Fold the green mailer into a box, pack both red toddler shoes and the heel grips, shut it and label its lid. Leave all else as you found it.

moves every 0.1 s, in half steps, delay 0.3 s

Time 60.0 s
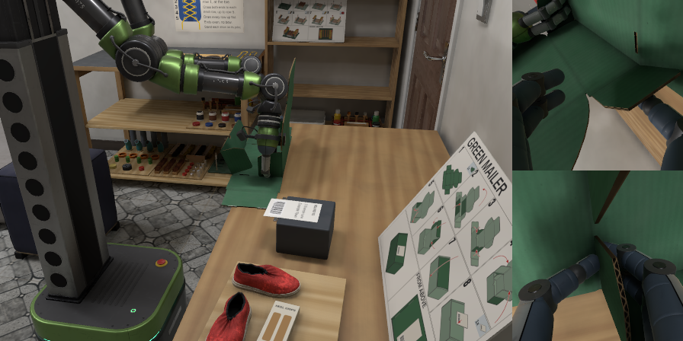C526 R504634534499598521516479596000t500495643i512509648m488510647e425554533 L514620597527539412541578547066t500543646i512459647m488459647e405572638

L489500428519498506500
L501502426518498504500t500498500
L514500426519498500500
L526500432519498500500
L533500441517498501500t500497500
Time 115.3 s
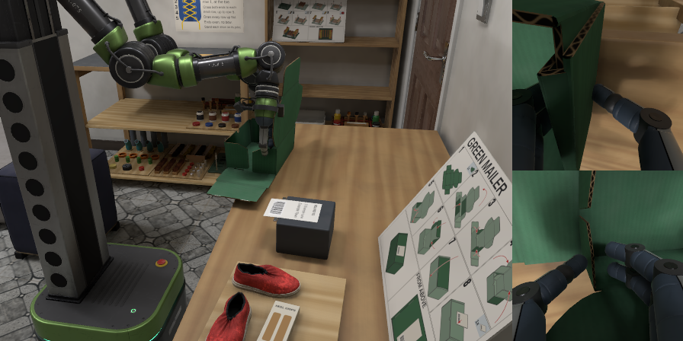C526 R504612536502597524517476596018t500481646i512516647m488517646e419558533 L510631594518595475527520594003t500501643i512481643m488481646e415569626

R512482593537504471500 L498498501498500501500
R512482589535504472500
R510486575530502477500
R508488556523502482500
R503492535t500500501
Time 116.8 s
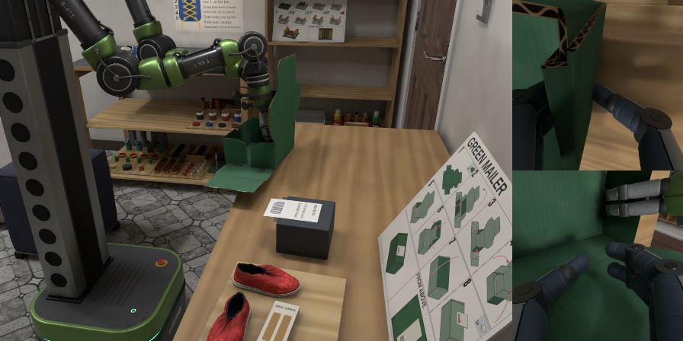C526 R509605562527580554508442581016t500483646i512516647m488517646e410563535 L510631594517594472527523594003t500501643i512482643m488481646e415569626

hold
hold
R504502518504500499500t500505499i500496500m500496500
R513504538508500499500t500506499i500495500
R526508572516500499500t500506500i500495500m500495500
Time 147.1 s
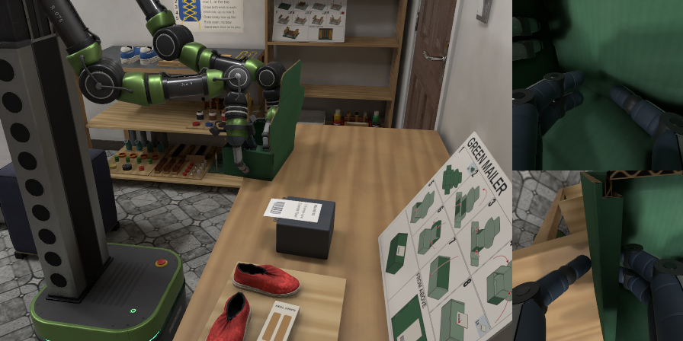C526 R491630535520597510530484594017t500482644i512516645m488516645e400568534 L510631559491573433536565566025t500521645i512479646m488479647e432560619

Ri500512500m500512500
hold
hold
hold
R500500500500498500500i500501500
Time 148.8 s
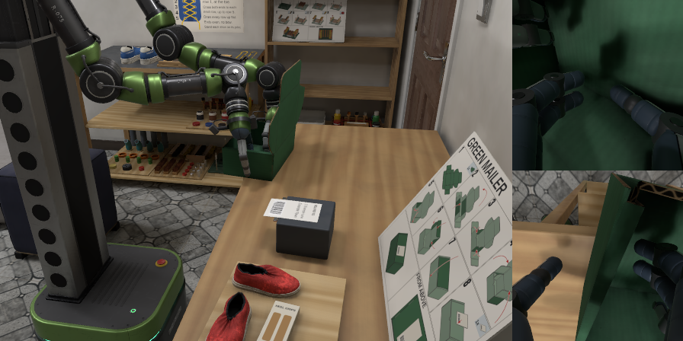C526 R491628536516599493495508600071t500455646i512544646m488544646e397569537 L510631559491573433536565566025t500521645i512479646m488479647e432560619

R509478503464462493500
R509478503462464494500
R513478502461466492500
R513478502460468492500
R514482504461468492500
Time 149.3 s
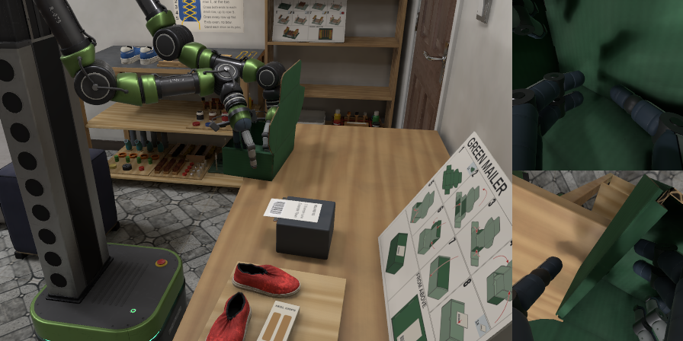C526 R492624536522595478469528591071t500455646i512544646m488544646e393570538 L510631559491573433536565566025t500521645i512479646m488479647e432560619

R514486504463466491500
R513492506470460491500
R508498506475458494500
R504502507482462496500
R502504506489470497500
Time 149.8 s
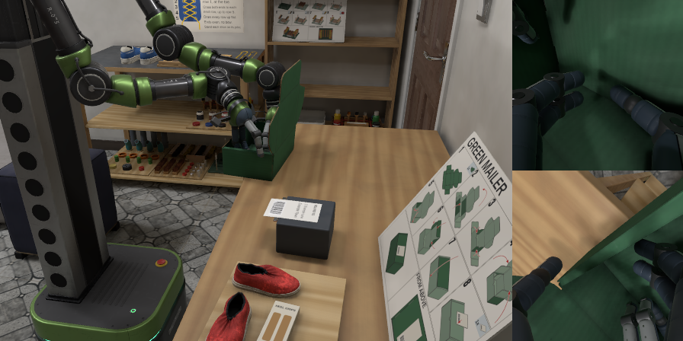C526 R495620536535585460451553570071t500455646i512544646m488544646e388571538 L510631559491573433536566566025t500521645i512479646m488479647e432560619

R501504504493480498500
hold
hold
R503502501500498500500
hold
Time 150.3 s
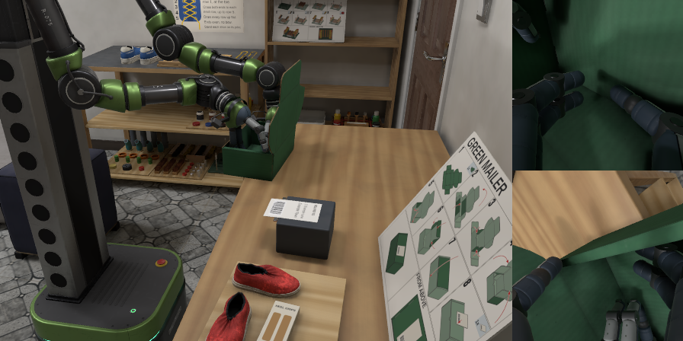C526 R496620537544581460441559555071t500455646i512544646m488544646e382572536 L510631559491573433536565566025t500521645i512479646m488479647e432560619

hold
R502500499
hold
R499500498500498500500
R499502498500494500500
R498502494501488502500
R497504492501482502500
R496506493501480502500
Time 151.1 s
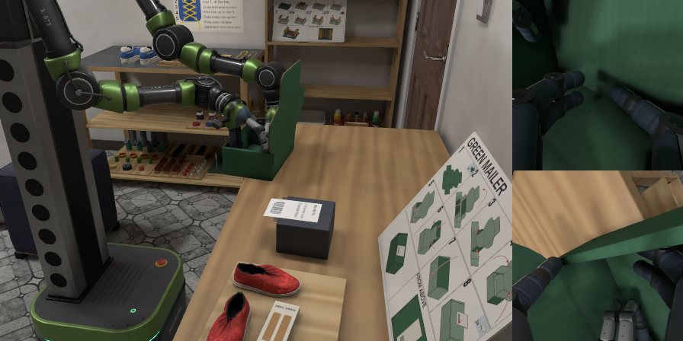C526 R496621537545581461440559554071t500455646i512544646m488544646e382573536 L510631559491573433536565566025t500521645i512479646m488479647e432560619

R496510495500482500500
R496514495498486501500
R498518494498490501500
R498522494498492501500
R498524494498492501500i500502501
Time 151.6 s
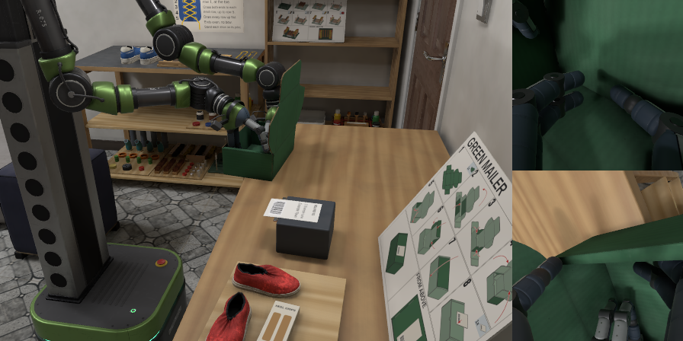C526 R496621537548581467434559547072t500455645i512543646m488544646e378573534 L510631559491573433536566566025t500521645i512479646m488479647e432560619

R498526494
R498524494499494503500i500503501
R500524494t500504500i500504501
R500522494
Rt500506501i500505501
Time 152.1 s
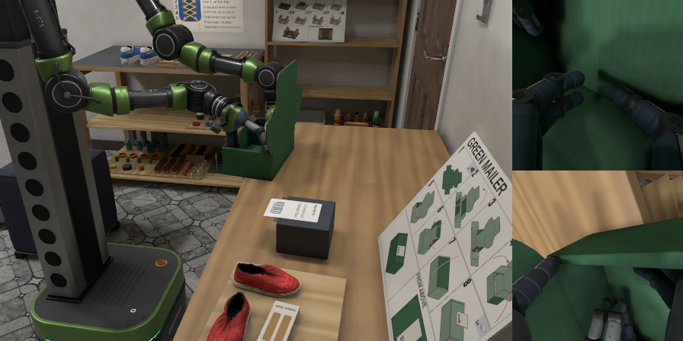C526 R495622537550580468433559545074t500452645i512542646m488544646e376573533 L510631559491573432536566566026t500522645i512479646m488479647e432560619

Rt500507501i500505501
Ri500505501
Rt500508501i500505501
Rt500509501i500505501
Ri500505501
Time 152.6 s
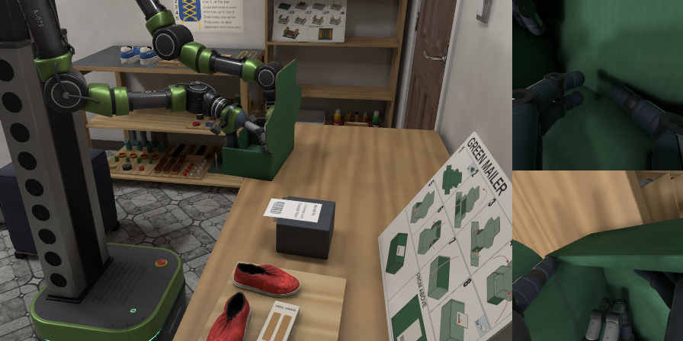C526 R495623537551580469433560544075t500451645i512543647m488544646e376573533 L510631559491573432536566566026t500522645i512479646m488479647e432560619

Rt500509501
Rt500510501i500505500
hold
Rt500506500i500500499m500498500
Rt500507500i500496500m500495500
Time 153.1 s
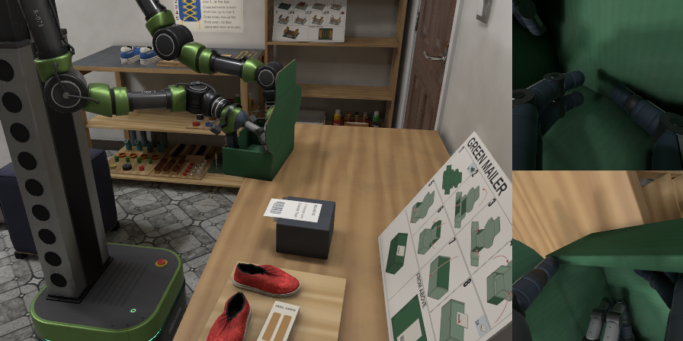C526 R496623537551580468433560544075t500452645i512544647m488544646e376573533 L510631559491573432536566566026t500522645i512479646m488479647e432560619

R500518494500500506500i500496500 L493518504
R501512496500504506500t500507500 L493508504
R503504497500510506500 L494490508503500501500
R506496498501516508500 L494468513
R507488502503520508500 L494436525503502497500t500527501
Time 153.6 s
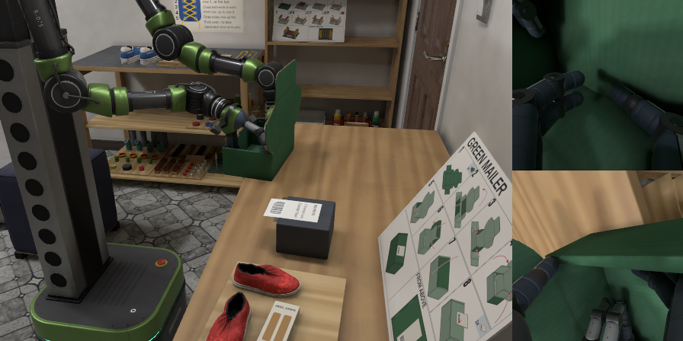C526 R495623537551580468433560544072t500452645i512543647m488540646e376573533 L510631559491573432536566566026t500523646i512479646m488479647e432560619

R506480504504524507500 L493406536502502493500t500520500
R503476503506528506500 L494386551503502489500t500507499
R499474503511534507500t500507500i500495500m500496500 L489378563506500485500t500481499
R496476499518538509500t500506500i500494500m500495500 L482394586511498482500t500474498
R495480497520538510500t500507499i500493499m500493499 L481418595513494481500t500477498
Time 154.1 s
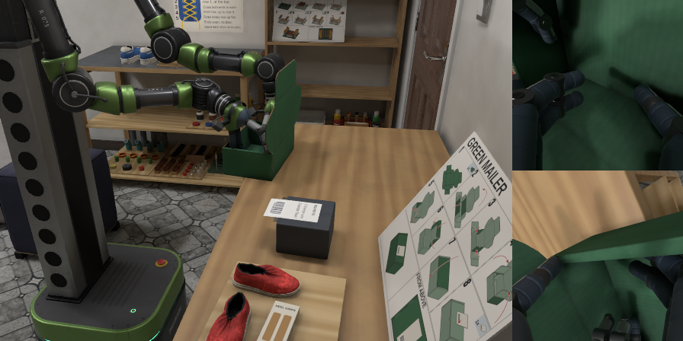C526 R497621537545582464437558552066t500457645i512541647m488539647e382573535 L509622563492574434538564567054t500550648i512479646m488479647e426564622

Rt500506500i500494500m500494500 L485452576510496486500t500487498
R497494497510516505500t500512500i500488500m500488500
Rt500511501i500488501m500489501
Rt500505500i500497500m500497500
Rt500517495i500487496m500487496
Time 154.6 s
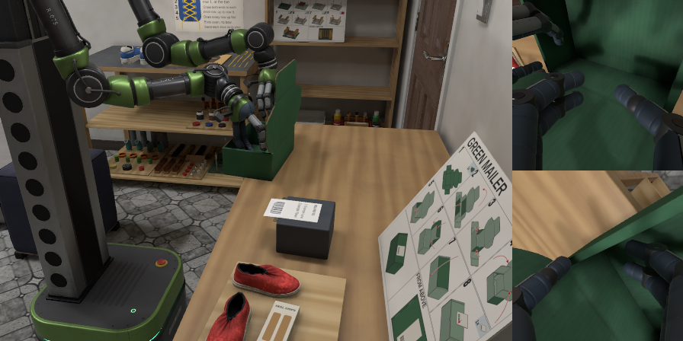C526 R496617537532588464448548570046t500468645i512532647m488530646e389571538 L507605578502579438543555572027t500523646i512479646m488479647e418568627

Rt500503500i500496500m500497500
R498498501t500508498i500492498m500493499
R496498501t500514494i500486496m500488496 L497496505
R496498499502504499500t500517493i500485495m500486495 L496494512501498496500
R493496498507512502500t500508498i500493499m500493499 L492488539506494492500
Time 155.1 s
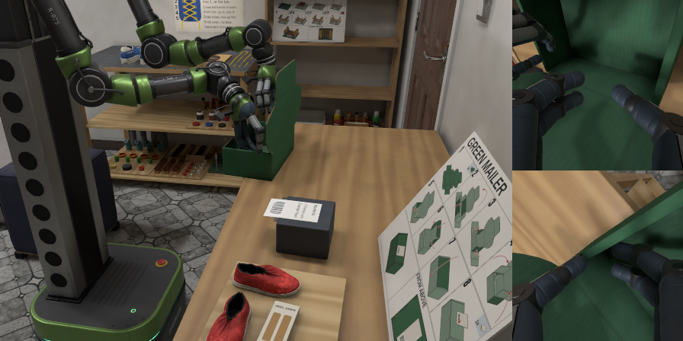C526 R496617537531588464449547572021t500481644i512520646m488519645e389571538 L507604579502579439543555572027t500523646i512479646m488479647e418568627

R492494494515524506500t500494504i500503502m500505503 L486482578511490484500
R493492492523534507500t500483507i500513505m500513505 L485478614517488480500
R493494492527540506500i500512503 L491480638520488477500
R494498494528544503500t500490503i500508502 L499484645520488477500
R492504496528546501500t500496501i500503500 L506488647518490477500
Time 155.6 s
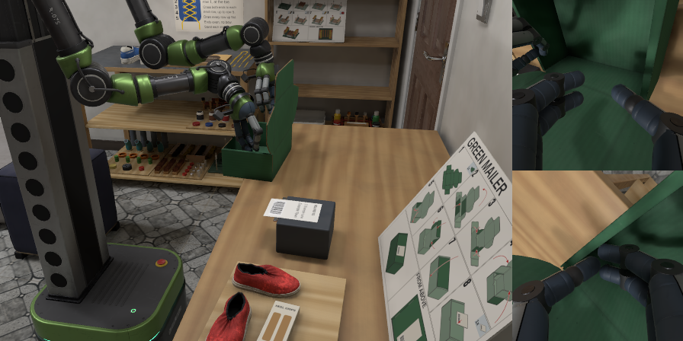C526 R495617536528590466453544577004t500490642i512512644m488512644e391570539 L506603585507581441543550575027t500523646i512479646m488479647e413570630

R492508496530546501500 L510492633515492480500
R492514496529546499500 L508494609512494485500
R491518497531546498500 L508496575509494489500
R490522495532546500500 L504496543506496494500
R488528496532546502500t500504500 L502498518
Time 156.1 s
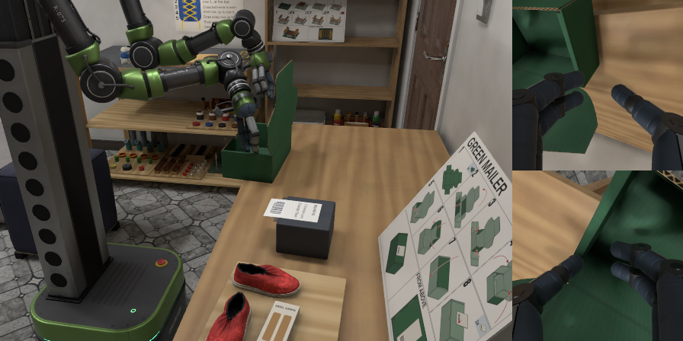C526 R494616536519595477477527594028t500476646i512521646m488521647e398568539 L507600612523584451544535582026t500523646i512479646m488479647e404572636

R484534495533546504500t500505500
R480540496533546504500t500505500
R476548497534546506500t500505501
R472556499530540507500
R470560499528534508500
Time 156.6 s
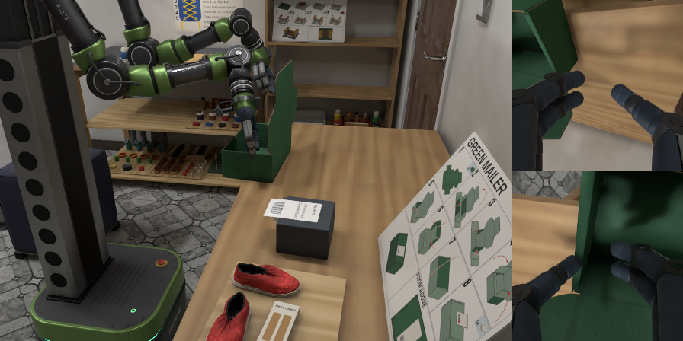C526 R494616535516598489507510599027t500476645i512521646m488521647e403566538 L508600620527585455544531584027t500523646i512479646m488479647e403572637

R470564504522524510500t500501503
R502500499500500500500t500498505
R503500503
Rt500493507 L503500501
Rt500493505
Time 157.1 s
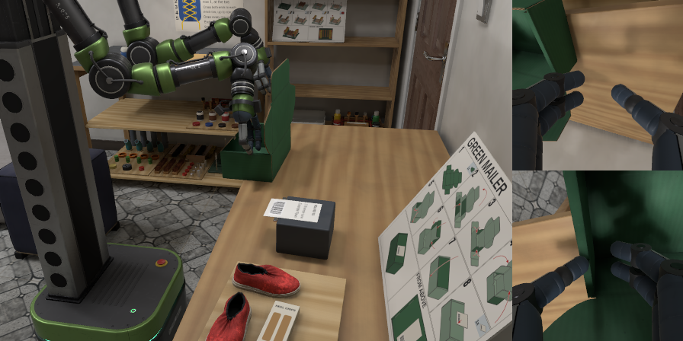C526 R493616533516599498529497596020t500484641i512521646m488521647e406565536 L508600620527585455544531584027t500523646i512479646m488479647e403572637

Rt500493503
Rt500494502
R497506497t500494501
Rt500495500
R497502499t500495500
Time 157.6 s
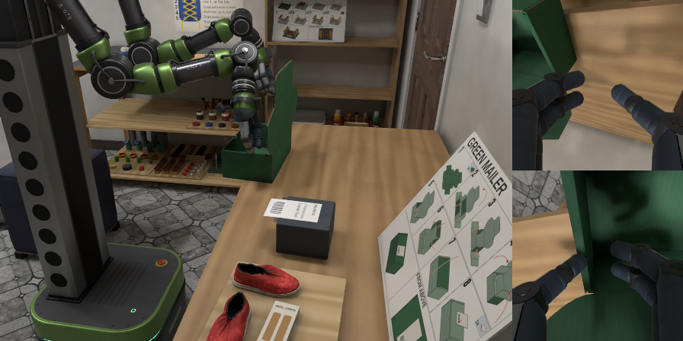C526 R494615535516599495525500597024t500479647i512521646m488521647e405566537 L508600620527585455544531584027t500523646i512479646m488479647e403573637

hold
R497498499t500496500
hold
Rt500498499
R497498499502500499500t500502499
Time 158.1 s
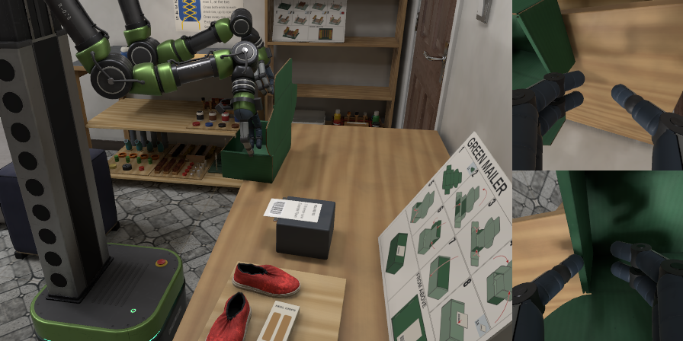C526 R494615534516599496525500597027t500476647i512521646m488521647e405566537 L508600620527585455544531584027t500523646i512479646m488479647e403573637

R495494497503502501500t500503499
R491492492503504501500t500503499
R485492486505506503500
R481500481506508504500
R479510480508508506500t500501500 L497500499
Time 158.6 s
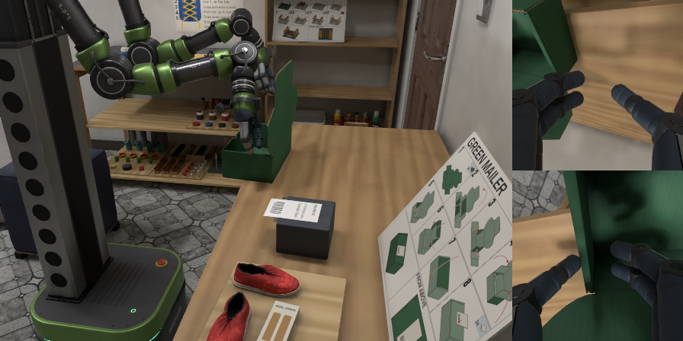C526 R494614534516599497526499597027t500476646i512521646m488521647e405566537 L508600620527585455544531584027t500523646i512479646m488479647e403573637

R480524483508506506500
R484536489508504504500
R487544494507502502500
R491546497
R492538501504500501500
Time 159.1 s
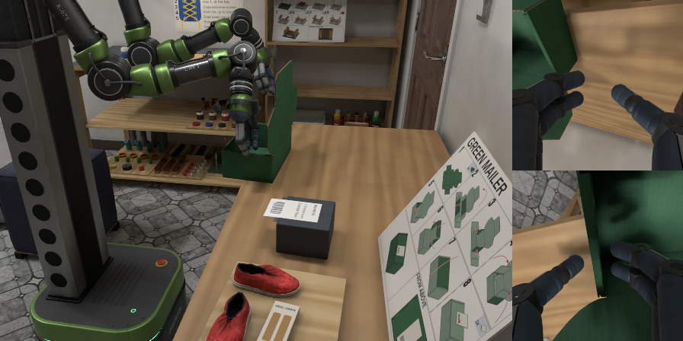C526 R491616531513599501530496595026t500478645i512521646m488521647e404566535 L508600620527585455544531584027t500523646i512479646m488479647e403573637

R494530502
hold
R496510501502500499500
hold
R497500499
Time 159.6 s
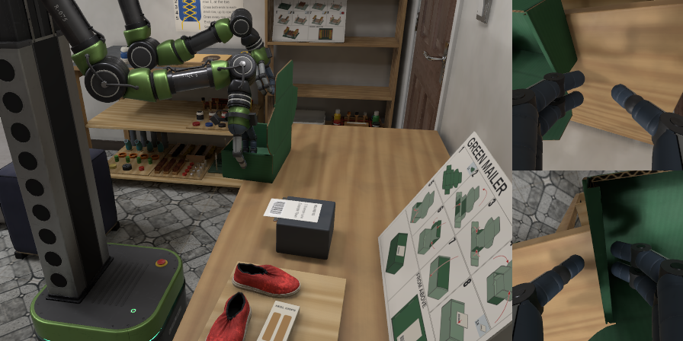C526 R490623531512599503531493595026t500478645i512521646m488521647e403567534 L508600620527585455544531584027t500523646i512479646m488479647e403573637

hold
hold
hold
hold
R497498499
R497498497
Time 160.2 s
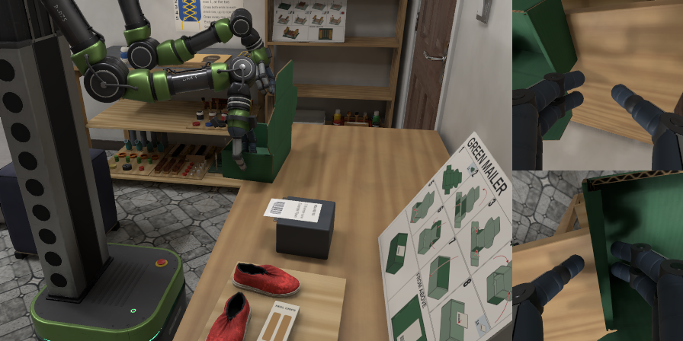C526 R490624531512599504531492595026t500478645i512521646m488521647e402567534 L508600620527585455544531584027t500523646i512479646m488479647e403573637

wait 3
Rt500501500m500499500
R499498503500498500500t500505500i500495500m500495500
R499498504500496500500
R502498506500494500500t500505500m500495500
R503500508t500505500i500495500m500495500
R502500506500496500500t500505500i500495500m500495500
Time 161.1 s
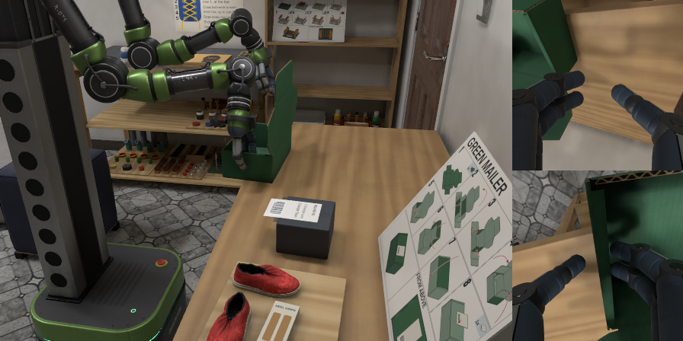C526 R490624531512599504530492595020t500481645i512518646m488518647e402567534 L508600620527585455544531584027t500523646i512479646m488479647e403573637

Rt500505500m500495500
Rt500505500i500495500m500494500
Rt500500499i500495500m500494500
R498494501t500499500i500495500m500499499
R497492499t500508497i500496498m500494497
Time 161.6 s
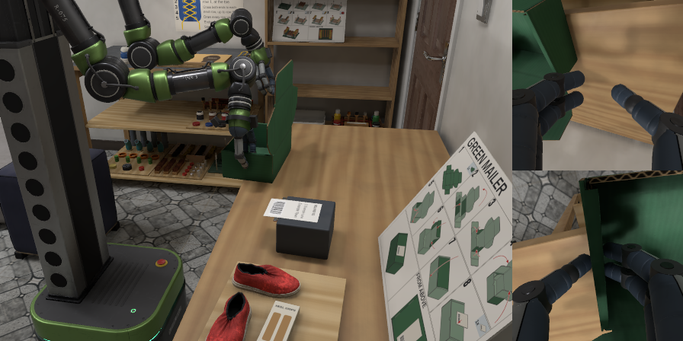C526 R490624532512599504528492596007t500487646i512512647m488511647e403567534 L508600620527585455544531584027t500523646i512479646m488479647e403573637

R497492499t500522490i500488494m500486493
Rt500532482i500480489m500477489
Rt500531480i500477487m500475486
Rt500530481m500474486
Ri500476487
Rt500529482
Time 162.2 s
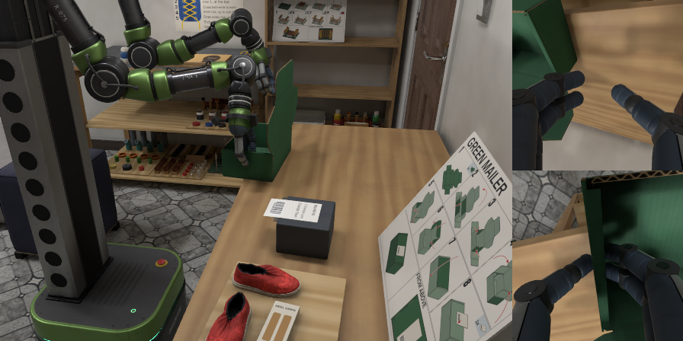C526 R490623532512599504528492596003t500490645i512510646m488510647e402567534 L508600620527585455544531584027t500523646i512479646m488479647e403573637

B501500500
B506500500
B515500500
R502500499 B527500500
B537500500
B545500500
B551500500
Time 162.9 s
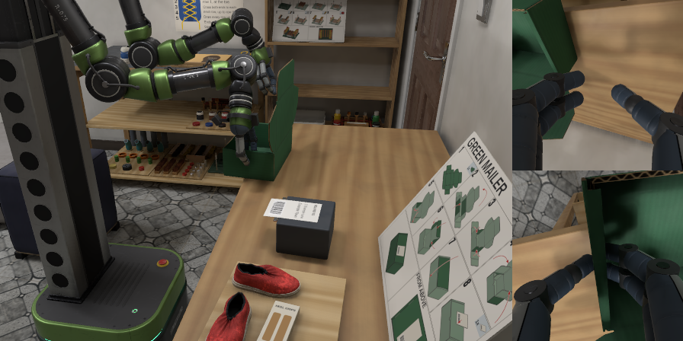C526 R493623531512599504528492596003t500490644i512510646m488510646e408567533 L511599619527585455544531584027t500523646i512479646m488479647e409572636

B555500500
B556500500
B554500500
B550500500
B544500500
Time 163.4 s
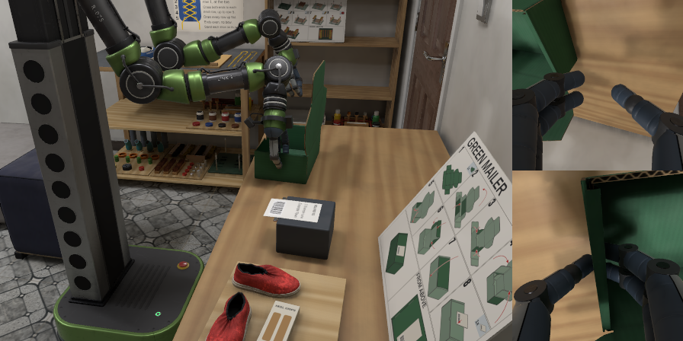C526 R519623527512599505528492596003t500490644i512510646m488510646e434567529 L537600615527585455544531584027t500523646i512479646m488479647e434572631

B536500500
B525500500
R494496500 B514500500
hold
hold
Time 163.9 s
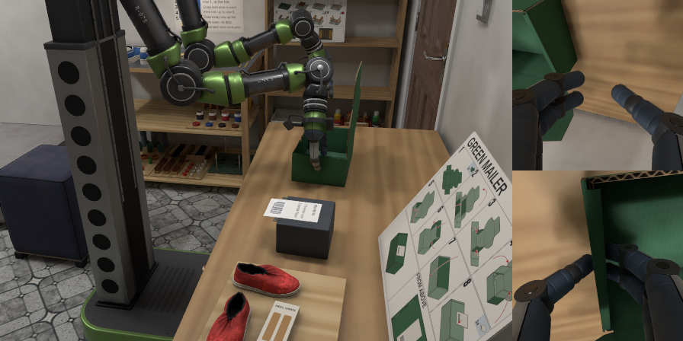C526 R541623522512599505528492596003t500490644i512510646m488510646e454567525 L559600611527585455544531584027t500523646i512479646m488479647e454573628

hold
hold
hold
R504504501496494501500
R503504503492488501500
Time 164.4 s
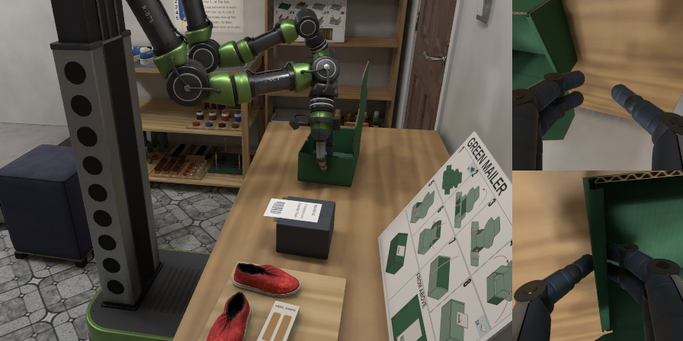C526 R542623522512599504528492596003t500490644i512510646m488510646e455567525 L560600611527585455544531584027t500523646i512479646m488479647e455573627

R502506506488482502500
R502506506486480502500
hold
R503502501
hold
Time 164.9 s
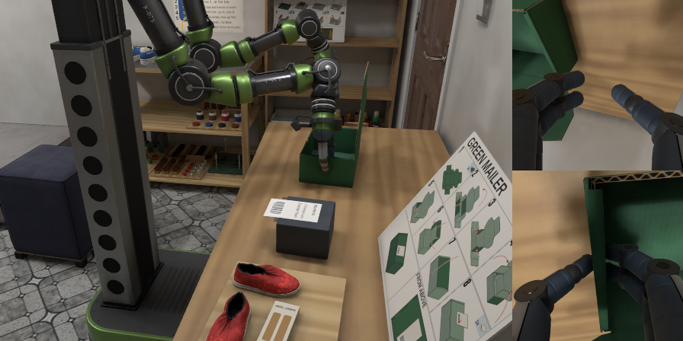C526 R543624523511599501522496597003t500490644i512510646m488510646e455567526 L561600610527585455544531584027t500523646i512479646m488479647e455573627

R499500498498498501500
R497500499
hold
Rt500522488i500481491m500481491
Rt500508497i500493498m500493498
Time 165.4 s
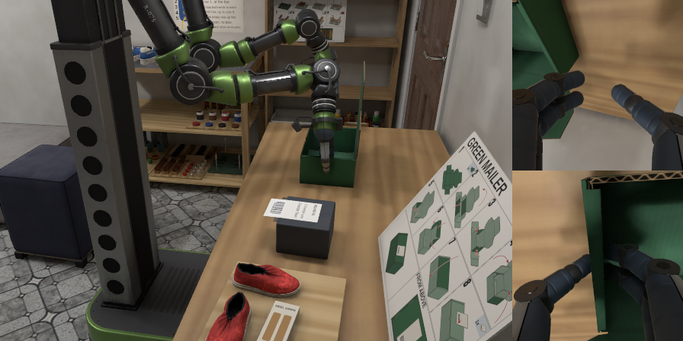C526 R544624523510600499517500599003t500490644i512510646m488509646e456566526 L561600610527585455544531584027t500523646i512479646m488479647e456572627

Rt500499500i500501500m500501500
Rt500498500i500502500m500502500
Rt500498500i500503500m500503500
Rt500497500i500504500m500504500
Rt500487500i500513500m500514500
Rt500479500i500520500m500521500
Rt500474500i500525500m500526500
